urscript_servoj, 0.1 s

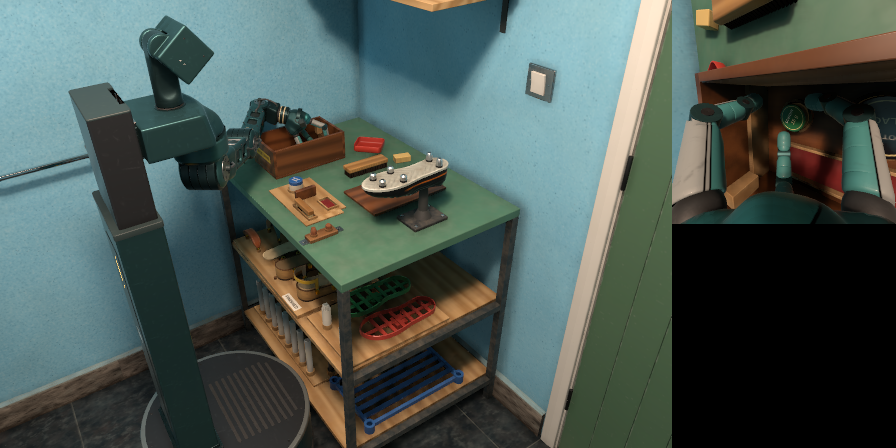R joints -54 69 28 -79 -92 -98, 588 358 41, 49 -40 -77, -63 45 -63, 58, tips 0 -37 153, 32 18 152, -32 19 152. Torso joints 456. Base. Camera -256 -1260 913, 40 73 -55, 86 -51 -5
servoj([-0.9428, 1.1981, 0.4932, -1.3868, -1.6128, -1.7111])
rq_move(155)
set_thumb([0.000, -0.037, 0.153])
set_index([0.032, 0.018, 0.152])
set_middle([-0.032, 0.019, 0.152])
set_torso([0.456])
set_base([0.000, 0.000, 0.0000])

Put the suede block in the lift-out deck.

servoj([-0.9606, 1.2095, 0.5410, -1.3930, -1.6411, -1.7661])
rq_move(153)
set_index([0.032, 0.019, 0.153])
set_middle([-0.033, 0.019, 0.152])
set_base([0.000, 0.000, -0.0005])
